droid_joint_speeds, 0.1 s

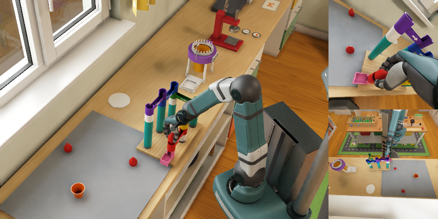R joints 80 11 136 6 6, 148 -399 156, 3 17 -99, 9 -98 -16, 31, tips 15 23 124, 21 68 125, 4 69 125. Torso joints 582. Base. Camera 854 676 1573, -37 -61 -70, -88 48 5

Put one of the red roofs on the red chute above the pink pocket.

[0.01, 0.14, 0.02, -0.15, -0.01, 0.83, 0.000, 0.000, 0.000, 0.000, 0.000, 0.000, 0.000, 0.000, 0.000, 0.000, 0.000, 0.000, 0.00]
